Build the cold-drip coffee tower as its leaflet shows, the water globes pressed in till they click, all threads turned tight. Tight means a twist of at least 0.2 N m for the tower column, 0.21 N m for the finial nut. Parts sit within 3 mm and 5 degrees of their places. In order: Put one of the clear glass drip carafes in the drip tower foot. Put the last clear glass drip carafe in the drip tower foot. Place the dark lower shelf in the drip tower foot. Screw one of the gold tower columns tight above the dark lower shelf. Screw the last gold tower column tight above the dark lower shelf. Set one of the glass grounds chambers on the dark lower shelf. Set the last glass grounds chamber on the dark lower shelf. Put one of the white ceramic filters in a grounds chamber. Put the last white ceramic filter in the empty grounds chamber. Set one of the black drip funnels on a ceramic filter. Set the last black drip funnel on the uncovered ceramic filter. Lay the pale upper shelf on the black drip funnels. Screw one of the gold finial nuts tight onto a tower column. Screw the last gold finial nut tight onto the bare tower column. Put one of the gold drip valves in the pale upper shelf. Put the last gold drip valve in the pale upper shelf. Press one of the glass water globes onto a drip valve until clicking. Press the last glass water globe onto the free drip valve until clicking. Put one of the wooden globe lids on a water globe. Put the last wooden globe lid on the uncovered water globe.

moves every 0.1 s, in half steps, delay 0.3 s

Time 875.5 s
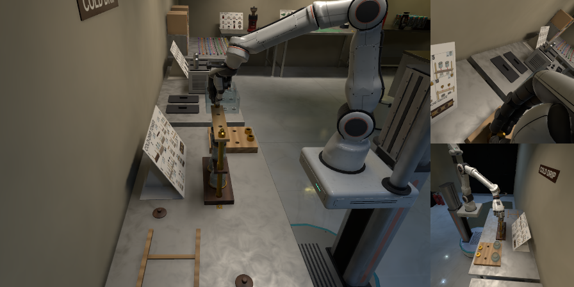C532 R504620539499600501464498593006t522553674i533577675m510586677r486561580l469559572e612516474

R509510502495542497500i499493497m497479490
R507510502495578497500
R506510500496564495500t504530488i498491496m497481492
R508510500
hold
Rt508530488i498493497m500480492
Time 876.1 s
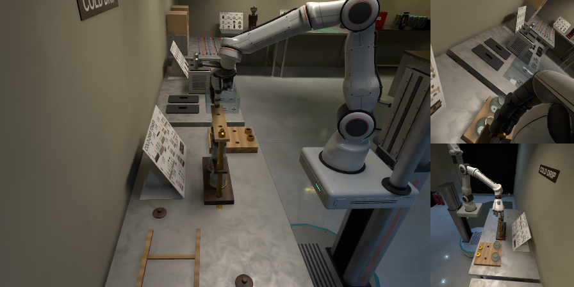C532 R504620539498600501492499600005t520553675i533575675m509586678r486561580l469559572e604518476

R512510499497508497500
R511510501495540497500
R509510502496574499500
R510510499495562497500
R512512497493528498500t509531487i498495498
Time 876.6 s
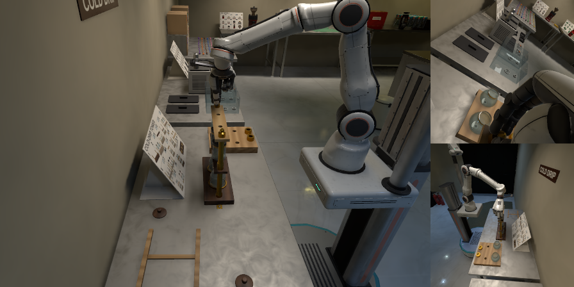C532 R504620539499600502504498600005t518554675i533574675m509586678r486561580l469559572e600519476

R513512496493508498500
hold
Rt507527490m497483493
Rt503512497i500499500m499493498
Rt500499500i500501500m501500500
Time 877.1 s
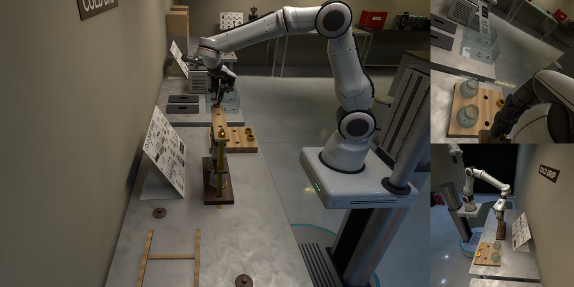C532 R503619540499600502540498592003t519553675i531569673m511586678r486561580l469559572e590524479

Rm501501500
Rt500498499i500503500m500502500
Ri500504501m500504501
Rt501496500i501508502m500506501r500500501l500500501
Rt502489501i502519504m499512501r500500504l500500504
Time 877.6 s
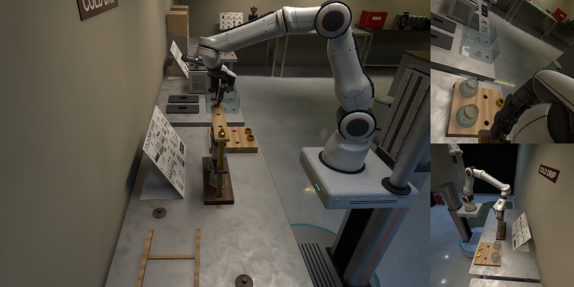C532 R503619540499600502540499592005t518551676i531569672m511586677r486561580l469559572e590524479

Rt503487501i502524505r500499506l501497507
Rt502492501i502530507m498504500r500497509l502495506
Rt501498501i502528506m499498500r500498505l501497506
R503494497t500497501i501510502m499500500l501499505
R503476497i500499500r500500503
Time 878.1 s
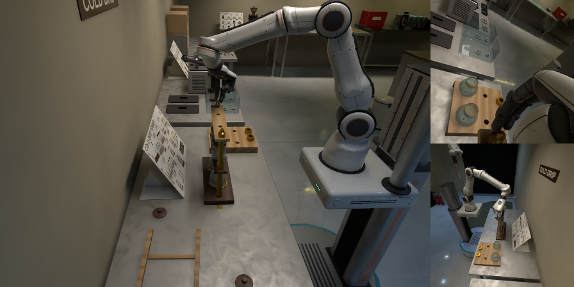C532 R504620539500600501541499591032t521539676i533587675m510598678r486560585l469558578e590524479

R501466498i500494499
R502462499m500501500r500500503l500500502
R504454501r500499502
R508444506500498500500t501498500i500501500m500501500r500499502
R512446513500496500500t501493500i500506500m500507500l501500500
